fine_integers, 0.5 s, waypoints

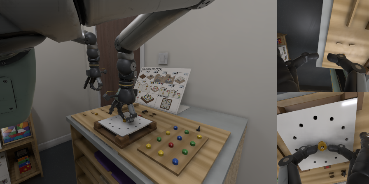R 431 -32 58, 1 8 -100, 11 99 8, 22, tips 0 -22 129, 23 91 138, 0 18 131, -23 91 138. L 486 324 126, 0 -1 -100, 7 -100 1, 18, tips 0 19 129, 23 -103 129, 0 -17 130, -23 -102 129. Base. Camera 93 -452 303, 69 69 -22, 71 -71 0
43139,-3183,5773,1682,31290,1295,2247,0,-2174,12911,2303,9112,13755,0,1843,13073,-2303,9132,13758,48559,32413,12558,31341,1041,-63,1801,0,1908,12903,2303,-10257,12898,0,-1662,13025,-2303,-10234,12927,0,0,0

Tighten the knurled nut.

42949,-3135,5762,-14934,28056,1438,2353,0,-2071,12910,2303,10232,12887,0,1896,13068,-2303,10198,12907,48526,32456,12588,31335,1041,-58,1785,0,1899,12902,2303,-10284,12894,0,-1608,13044,-2303,-10282,12895,19,9,3
